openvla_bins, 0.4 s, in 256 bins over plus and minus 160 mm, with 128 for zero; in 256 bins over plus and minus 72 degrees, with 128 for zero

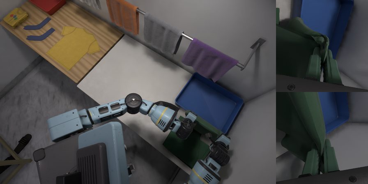R 501 260 956, 47 -29 84, 40 -77 -49, 8. L 340 143 1005, 46 -29 84, 40 -78 -49, 7. Base. Camera 1267, -5 -35 -94

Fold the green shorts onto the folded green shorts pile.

125 140 146 128 128 128 14 125 140 147 128 128 128 12 128 128 128
